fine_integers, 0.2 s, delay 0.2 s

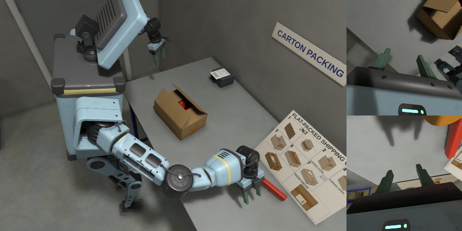R 552 -560 105, 12 -48 -87, 97 23 0, 60. L 375 309 230, 15 -14 -98, -70 -71 0, 69. Base. Camera 100 -817 1066, 20 62 -76, 96 -29 2
55246,-55982,10506,16742,21140,-4449,5968,37451,30914,23001,28196,-11612,2914,6890,0,0,0

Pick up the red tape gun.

55237,-55984,10450,16745,21144,-4453,5968,37458,30901,22980,28195,-11613,2909,6890,308,-615,222
